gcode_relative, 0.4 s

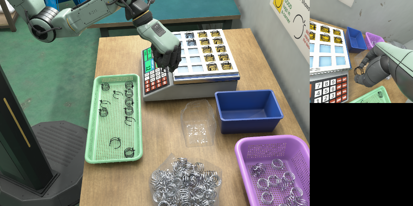R 160 -620 175, 0 0 -100, -19 -98 0, 14, tips 20 32 149, 21 77 150, 9 53 78, -13 50 69. Base. Camera -580 -956 822, 62 33 -71, 43 -90 -4

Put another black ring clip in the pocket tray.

G91 G1 X89.8 Y-15.4 Z1.2 A0.3 B0.0 C2.5 S0.0
